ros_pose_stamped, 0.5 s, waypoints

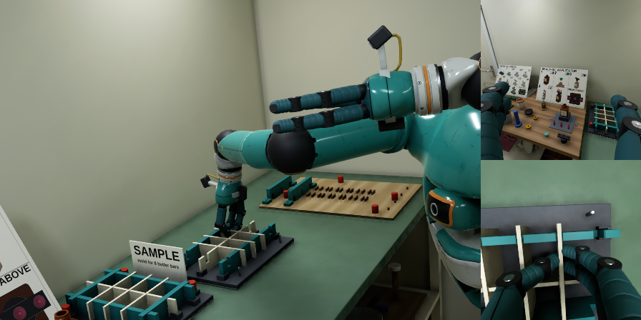R 445 -491 854, 6 -21 -98, -77 -64 8, 0, tips 0 -8 144, 12 8 146, -12 7 146. L 512 170 1260, 86 -50 -7, -51 -86 -8, 126, tips 0 75 145, 12 -74 147, -12 -74 147. Base. Camera 789 851 1394, -27 -93 -25, -94 31 -11
right_pose: {position: {x: 0.4446, y: -0.4913, z: 0.8536}, orientation: {x: 0.901, y: -0.419, z: 0.073, w: 0.081}}
right_gripper: {position: 0.0000}
right_thumb: {thumb_x: 0.0000, thumb_y: -0.0085, thumb_z: 0.1440}
right_index: {index_x: 0.0115, index_y: 0.0076, index_z: 0.1461}
right_middle: {middle_x: -0.0115, middle_y: 0.0072, middle_z: 0.1462}
left_pose: {position: {x: 0.5118, y: 0.1695, z: 1.2602}, orientation: {x: 0.697, y: -0.220, z: 0.666, w: 0.150}}
left_gripper: {position: 0.1261}
left_thumb: {thumb_x: 0.0000, thumb_y: 0.0751, thumb_z: 0.1454}
left_index: {index_x: 0.0115, index_y: -0.0741, index_z: 0.1465}
left_middle: {middle_x: -0.0115, middle_y: -0.0741, middle_z: 0.1465}
base: {forward: 0.0000, left: 0.0000, turn_left: 0.000}

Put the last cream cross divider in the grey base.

right_pose: {position: {x: 0.4455, y: -0.4909, z: 0.8516}, orientation: {x: 0.901, y: -0.419, z: 0.073, w: 0.080}}
right_gripper: {position: 0.0065}
right_thumb: {thumb_x: 0.0000, thumb_y: -0.0129, thumb_z: 0.1437}
right_index: {index_x: 0.0115, index_y: 0.0121, index_z: 0.1458}
right_middle: {middle_x: -0.0115, middle_y: 0.0118, middle_z: 0.1458}
left_pose: {position: {x: 0.5119, y: 0.1694, z: 1.2603}, orientation: {x: 0.697, y: -0.220, z: 0.666, w: 0.150}}
